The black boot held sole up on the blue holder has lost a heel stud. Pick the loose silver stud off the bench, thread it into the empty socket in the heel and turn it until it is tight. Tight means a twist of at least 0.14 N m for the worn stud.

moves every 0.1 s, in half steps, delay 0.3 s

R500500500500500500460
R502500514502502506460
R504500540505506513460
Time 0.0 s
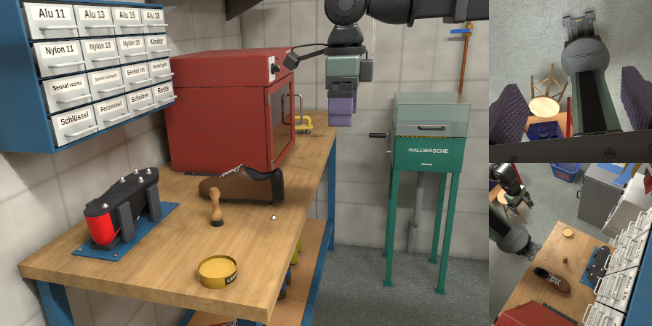C519 R543541421500600500533500594094e567492414

R508498562510508520500
R512494575513510527460
R514490581514512529463
R519486581515512531500
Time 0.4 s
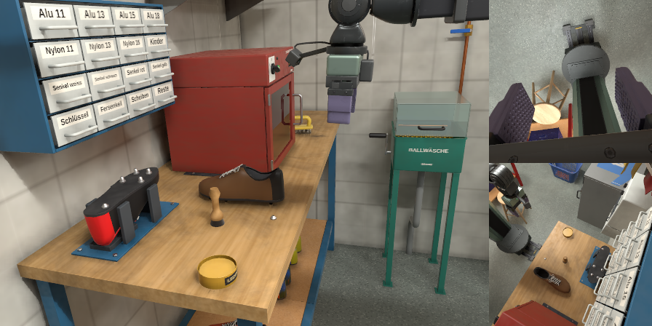C519 R544541426494600503536500593076e569492416

R520484578515512531500
R523480575517514530500
R523480564515512526500
R520482548511508521500
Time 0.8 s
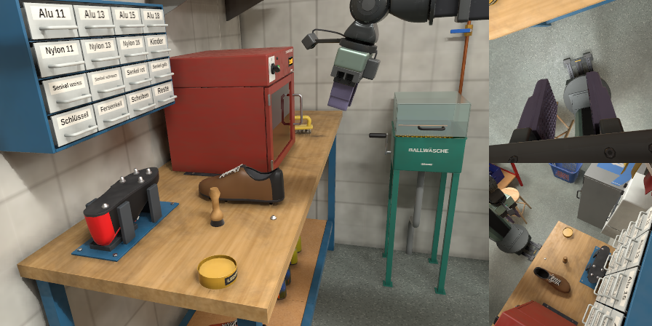C519 R547539444473595514544500590032e581492425

R512488530508506514500
R505494513
hold
hold
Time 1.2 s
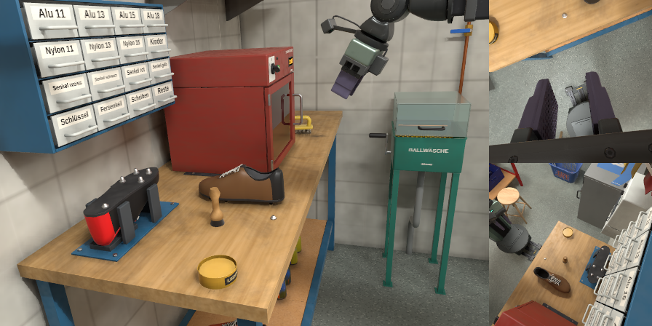C519 R551535456458587524551500586032e592492431

B501500500
B510500500
B525500500
B540501500
B550501500
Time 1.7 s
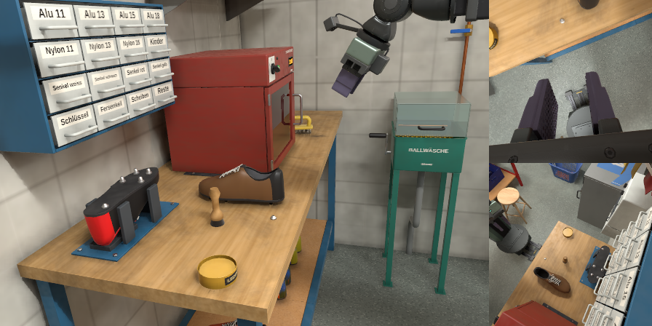C519 R551534457457586526552500586032e592492432

B554501500
B551501500
B543500500
B529501500
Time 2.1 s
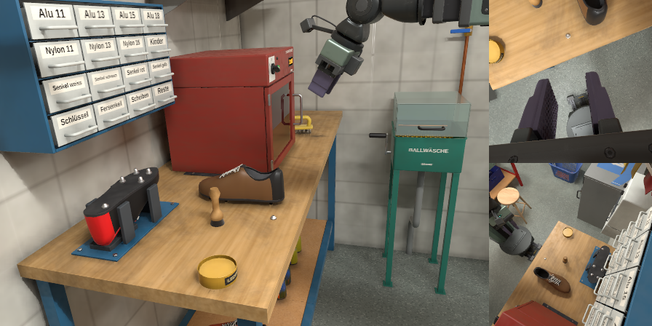C519 R534535463457586526552500586032e573492438

B513501500
hold
hold
hold
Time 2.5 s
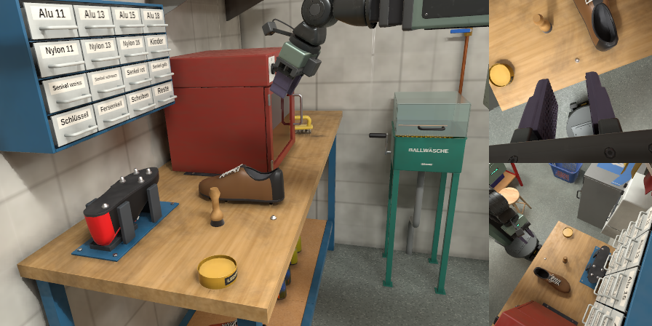C519 R518535469457587526552500586032e560492442

hold
hold
hold
hold
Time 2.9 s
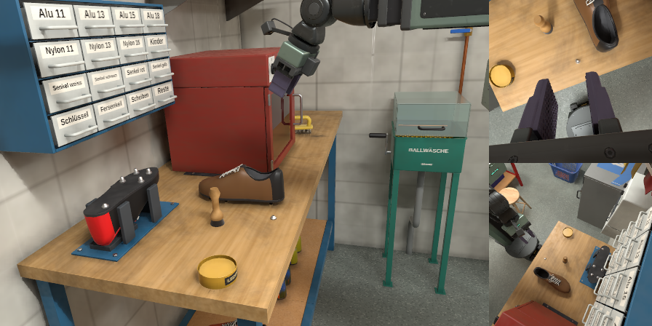C519 R518535468457587526552500586032e560492442

hold
R500504500
R500510500e500510500
R500518500e500518500
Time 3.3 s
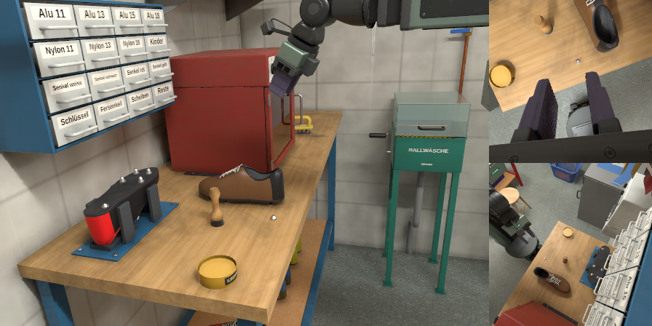C519 R518535468457587526552500586032e560492442

R500526500e500526500
R500536500e500536500
R500544500e500540500
R500550500e498544501
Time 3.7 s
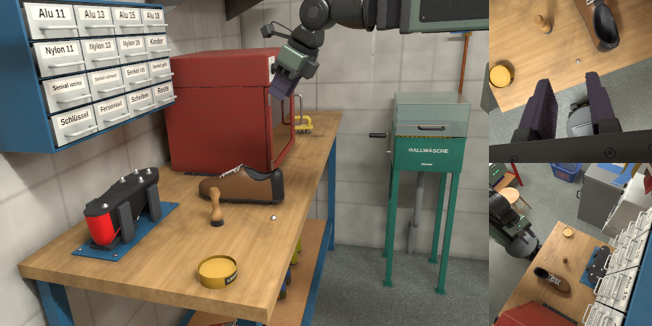C519 R518537468457587526552500586032e560495442

R500556500e494544502
R500556500e494544502
R500556500e496542502
R500554500e498544501
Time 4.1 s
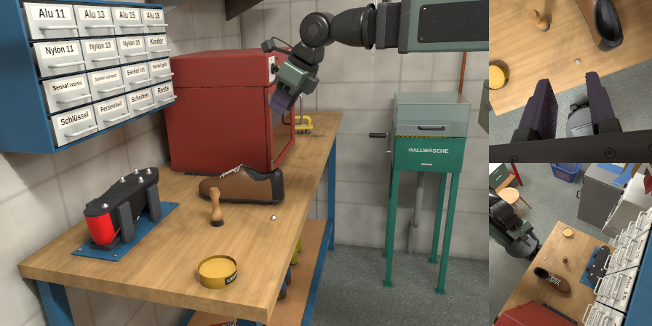C519 R518546468457587526552500586032e560503442

R500552500e500542500
R500554500e500542500
R500554500e498542501
R500554500e498542501
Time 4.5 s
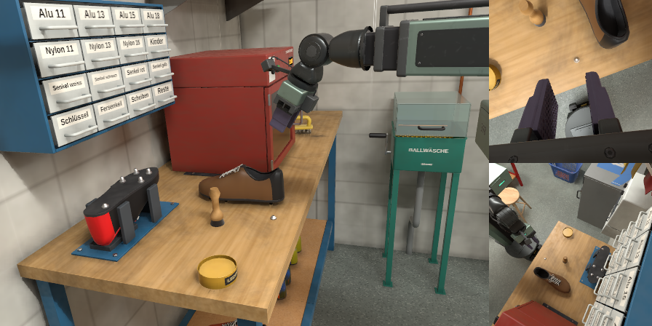C519 R518556468459587525552500586032e559513443

R500554500e500542500
R500554500e500542500
R500554500e500542500
R500554500e500542500
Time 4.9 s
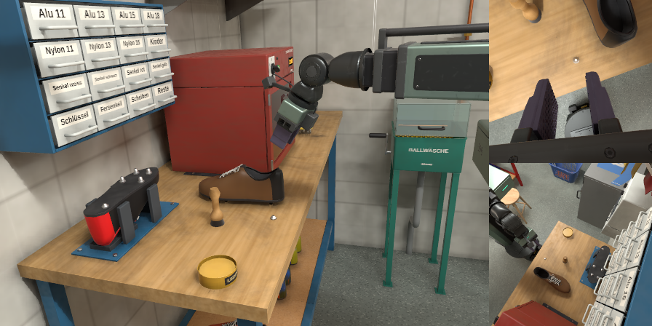C519 R518567468458587525552500586032e559526443

R500554500e500544500
R500554500e500542500
R500552500e500542500
R500554500e500542500
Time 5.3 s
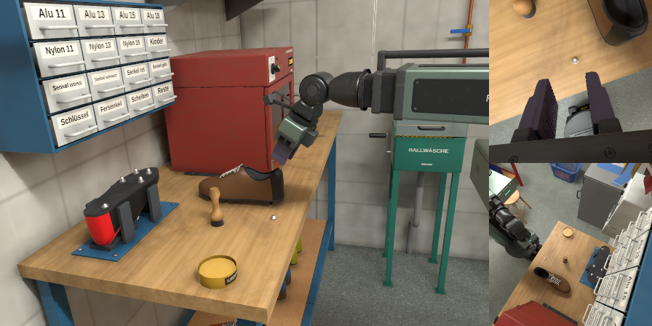C519 R518576468459587525552500586032e559533443

R500552500e500542500
R500552500e500544500
R500554500e500542500
R500554500e500542500
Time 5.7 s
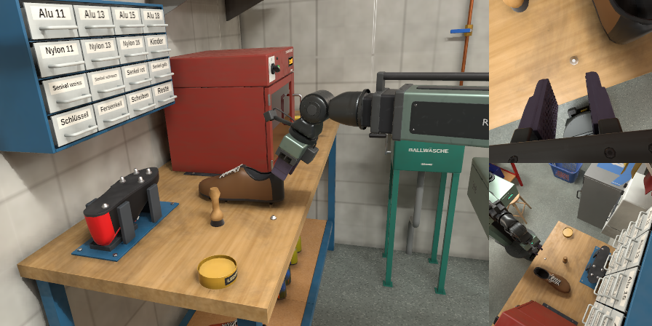C519 R518586468458587525552500586032e559543443

R500554500e500544500
R500552500e500544500
R500548500e502542499
R500542500e506542498
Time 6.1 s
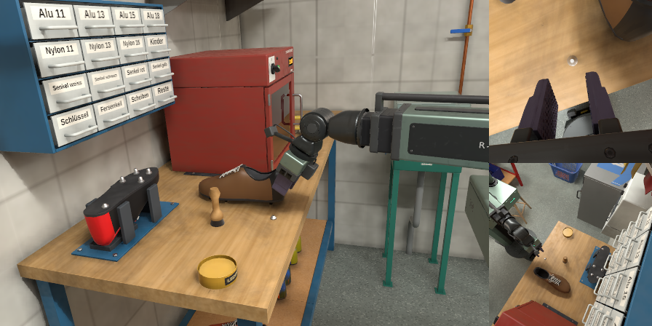C519 R518596468458587525552500586032e559553443

R500532500e504534498
R500518500e502518499
R500506500e500506500
hold
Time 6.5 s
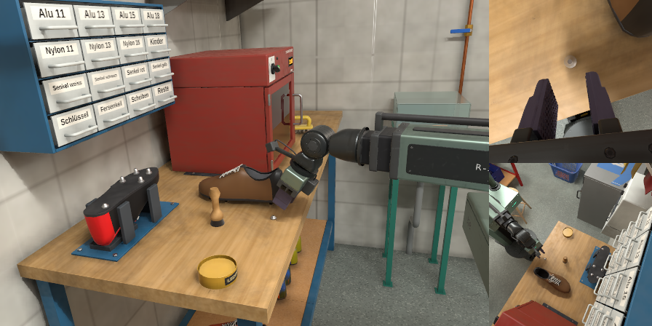C519 R518606468457587526552500586032e560563442

hold
R490496506502500504500
R478494514505500507500
R468490518506500510500
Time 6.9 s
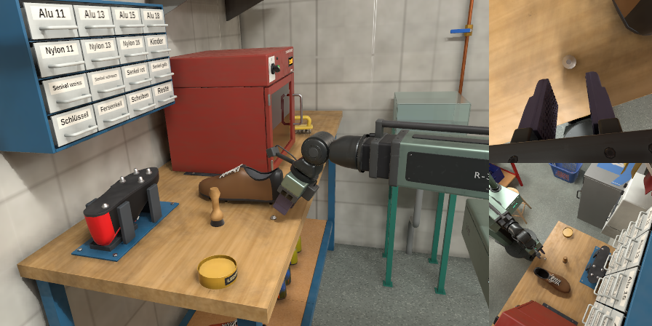C519 R518608468457587526552500586032e560566442

R465488519507500512500
R470490517506500510500
R478492514505500507500
R488494507502500506500
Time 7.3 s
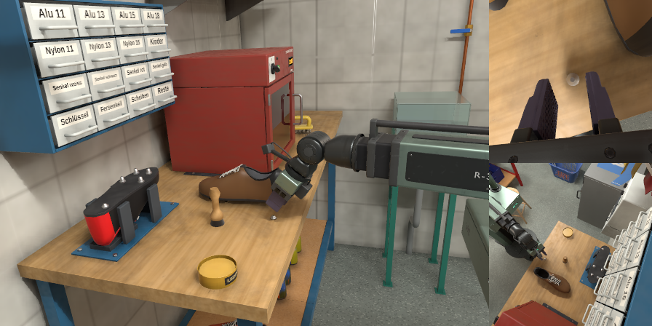C519 R513606471452583529552500586032e558566444

hold
hold
hold
R500502500
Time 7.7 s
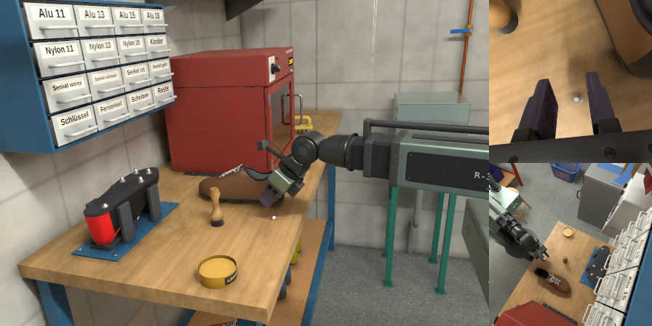C519 R509605474448580531552500586032e555566445

R500512500e500512500
R500526500e500526500
R500538500e498536501
R500542500e498542501
R500534500e498534501
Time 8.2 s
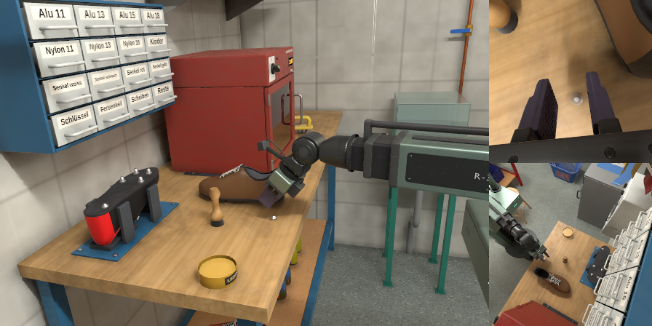C519 R509607474448580531552500586032e555569445

R500518500e498518501
hold
hold
hold
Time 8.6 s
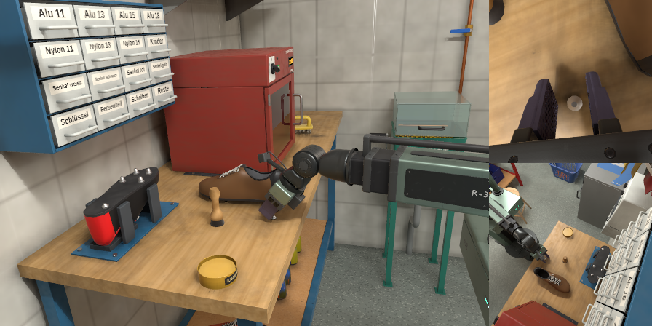C519 R509614474448580531552500586032e555575445

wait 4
R501502502499500498500
R501504502498500496468
R500504500498500496500
hold
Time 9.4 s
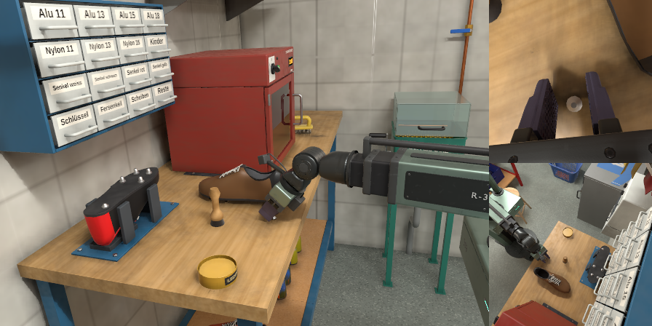C519 R509614474448580531552500586032e555576445

hold
hold
hold
hold
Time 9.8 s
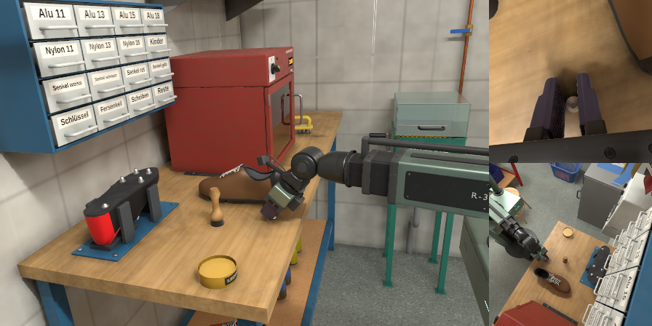C519 R509615474450581530552500586016e554576446

hold
R500496500
R500484500e500486500
R500470500e500470500
R500456500e502462499
R500446500e504456498
R500444500e504456498
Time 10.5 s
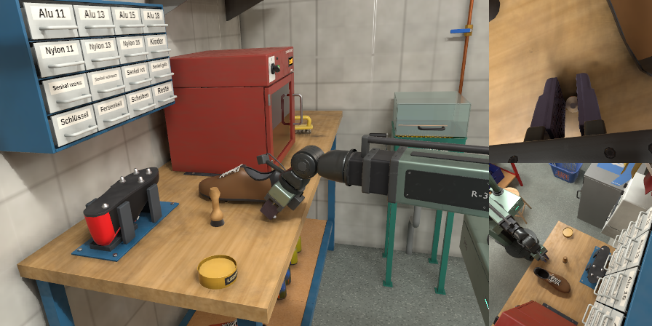C519 R509614474450581530552500586016e554574446

R500446500e502456499
R500446500e502458499
R500448500e500458500
R500448500e500458500
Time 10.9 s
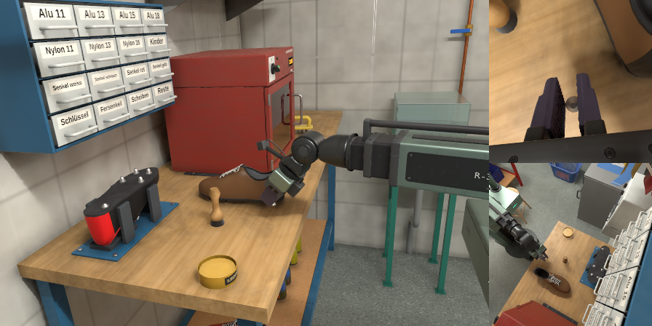C519 R509602474449580531552500586016e555562445

R500452500e498458501
R500462500e495458504
R498480501e495476504
hold
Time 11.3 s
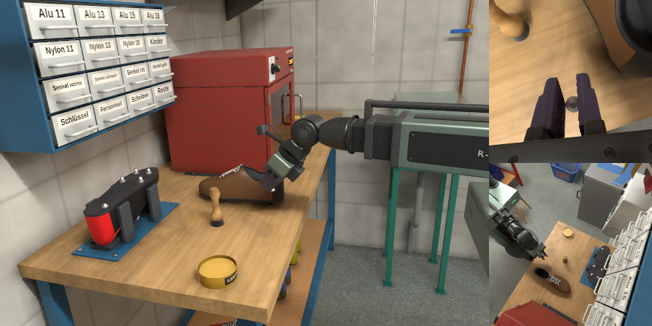C519 R509592474449580531552500586016e555552445

R500502500
hold
hold
R472496496502494504500
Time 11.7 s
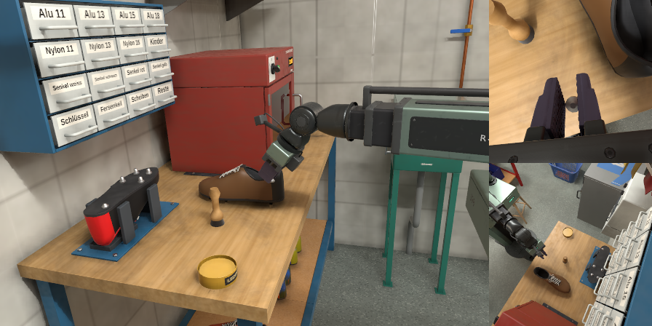C519 R509589474450581530552500586016e554549446

R440490492505486507500
R417490489506480508500
R406488487505476511500
R401488485504474509500
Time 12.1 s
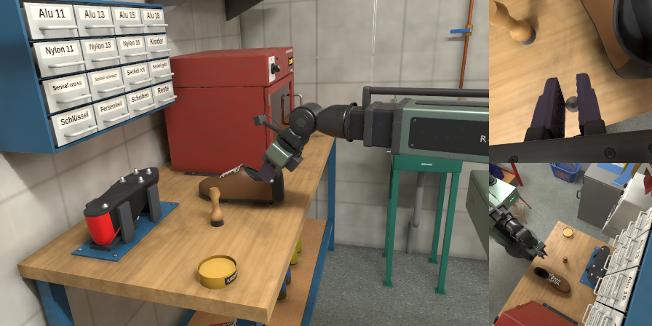C519 R504588473447580530549500587016e550549446

R398488484504474509500
R398490484503472507500
R400492483502472506500
R402494483500472504500
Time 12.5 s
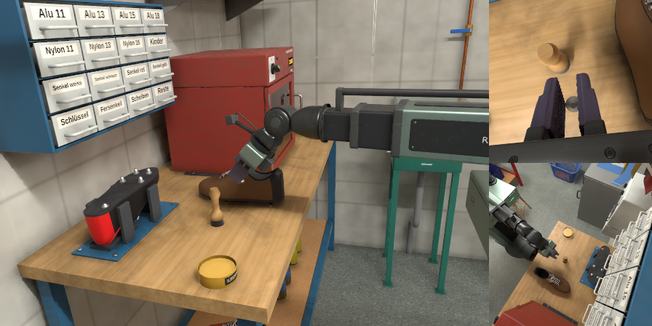C519 R487586471439576524535499594016e538549447

R402496483500472504500
R399496482501472502500
R400498479501472502500
R403498480500472500500
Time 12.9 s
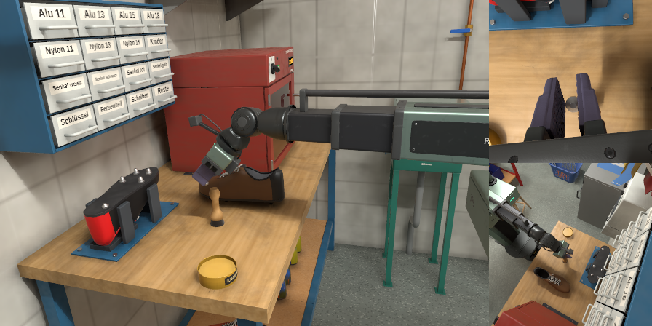C519 R464585467432573511515498599016e520549451

R403498480498470501500
R401500476498468501500
R402500474500468500500
R406500472500466500500
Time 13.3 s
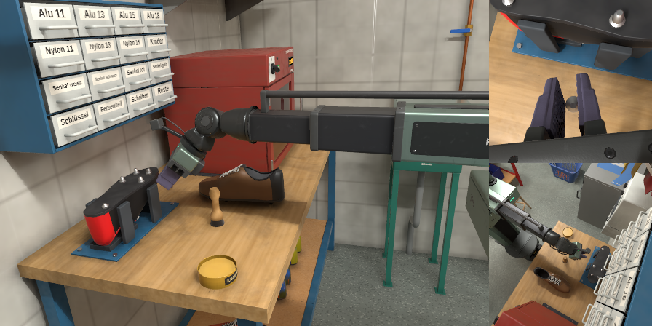C519 R443584463431572497494498600016e499549454

R412500472498466501500
R428500474498470501500
R444500476498474501500
R460498482498480501500
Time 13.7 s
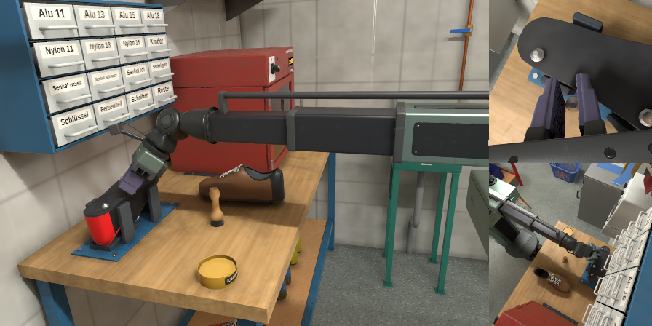C519 R421584457434573480469498595016e476549457

R473498487497488499500
R488498492499494498500
R497498497500498500500
R500500500
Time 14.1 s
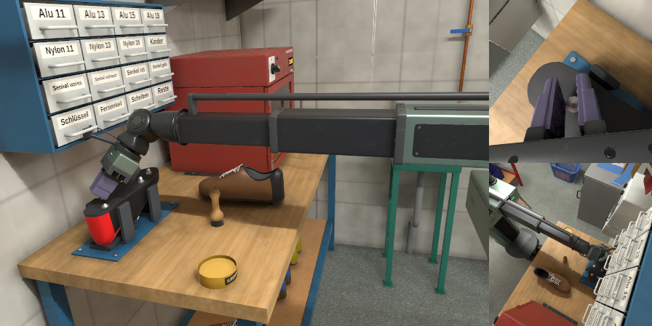C519 R408584451439572467451499587016e461549459

hold
hold
R495500493
R488500486
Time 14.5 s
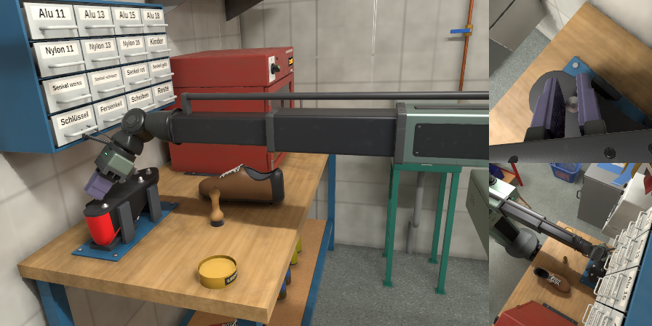C519 R406584450440572465449500586016e459549459

R485502485502500499500
R488504488503500497500
R492506492502500495500
R496508495504500494500
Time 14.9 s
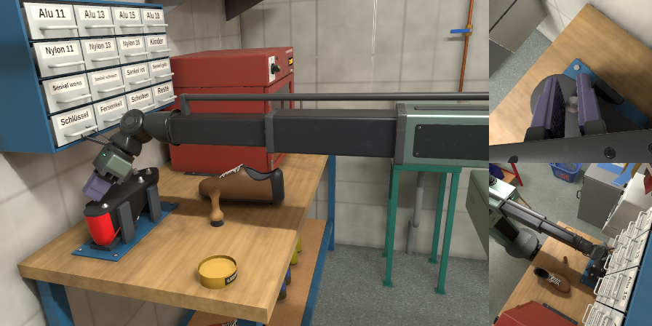C519 R405584448440572465449500586016e457549457

R498508496504500494500
R499508498504500494500
R500508500504500494500
R500506500502500495500
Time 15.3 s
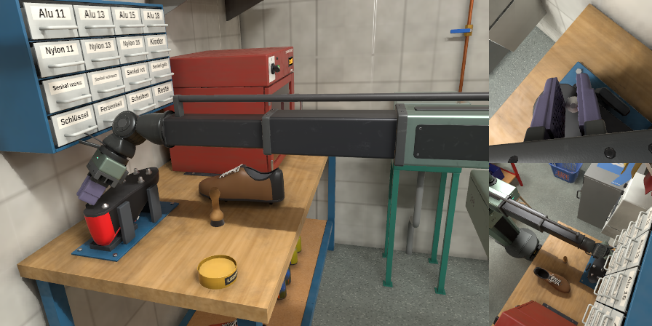C519 R403586447443575467449499586016e454549455

R500504500
R500502500501500497500
hold
hold
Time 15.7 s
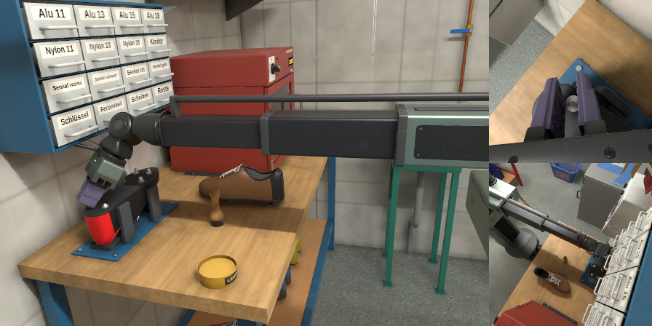C519 R403587447446578468449500586016e453549455

R499502503502514499500
R497502503502532499500
R498502505503546501500
R496502506503558501500
R497502508503562501500
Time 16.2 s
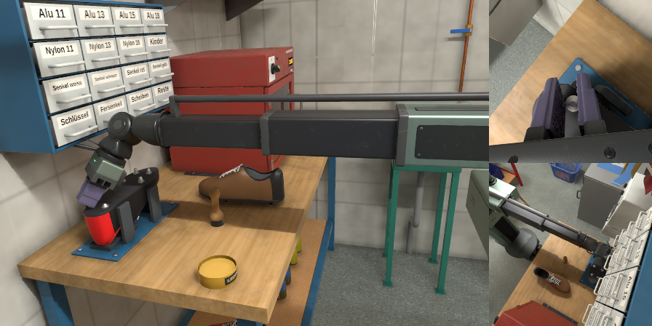C519 R403587447445578471453499588016e453549453

R497500508502564499500
R499500507502564499500
R499500507503562501500
R500500506502564499500
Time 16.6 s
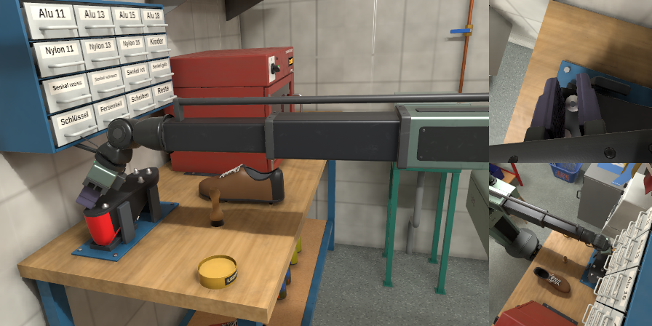C519 R403587448438579502498496600016e456549440

R503500507502564499500
R503500507502564499500
R505500507500564500500
R505502507500564500500
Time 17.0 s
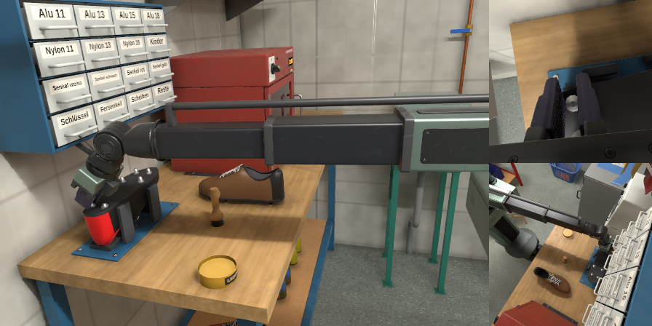C519 R403587450445579528539494592016e454549431

R507502506500562500500
R504500505500552500500
R503500503500540500515
R503500503500522500512
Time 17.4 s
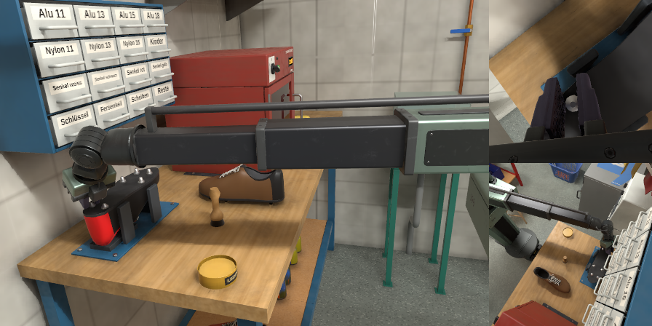C519 R403587451464578551577494564016e445549423

R501500502
hold
hold
hold
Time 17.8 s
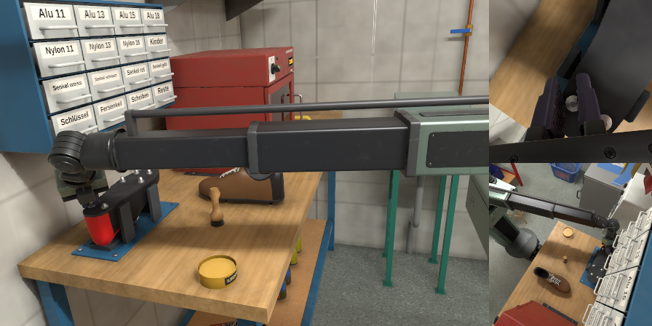C519 R404587452481578560592494538021e438549420

R500500500500498500500
R497500499500486500500
R497500497500470500500
R497498497500452500500
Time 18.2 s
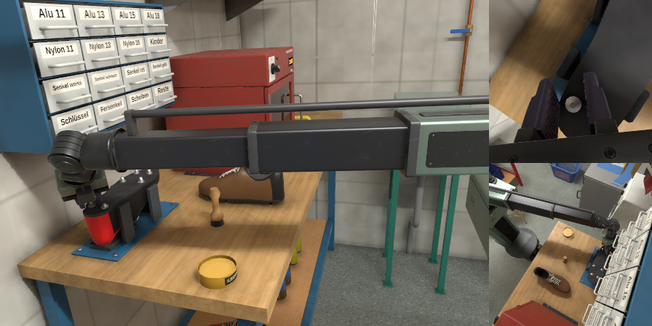C519 R404587452481578559592494538028e439549420

R496498495500442500500
R495500493501436502500
R495500493499434503500
R496500495498436501500
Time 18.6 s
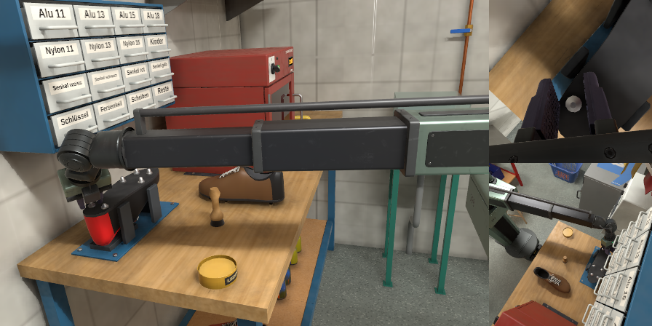C519 R404587451469578554582493557028e444549422

R497500493498436501500
R497500493496434502500
R499500492496434502500
R500500494496436502500
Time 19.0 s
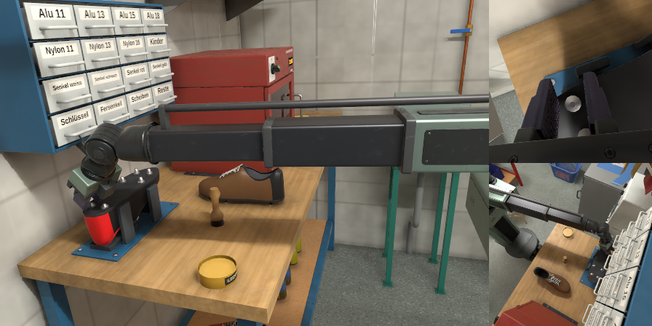C519 R403587450445578530540494591028e454549432

R501500491496436500500
R501502493495434498500
R501502493495438498500
R500502496497450497500
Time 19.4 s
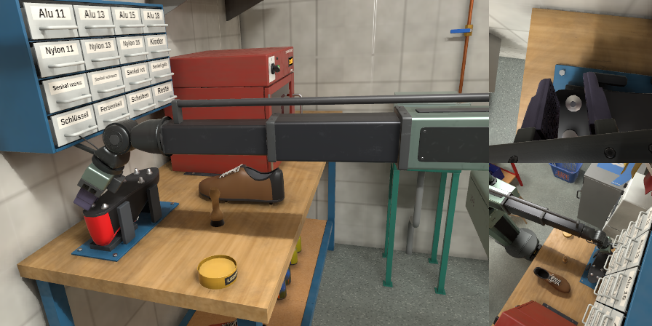C519 R402587448438578499493496600028e457549444

R500502496497464497500
R501502497497482499500
hold
hold
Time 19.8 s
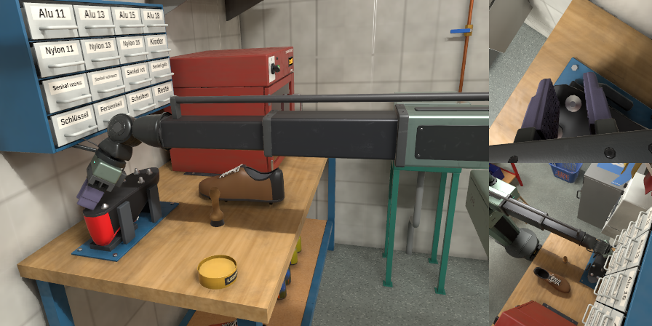C519 R403588447444579474456498590028e454549452

hold
R498500501502500499472
hold
hold
hold
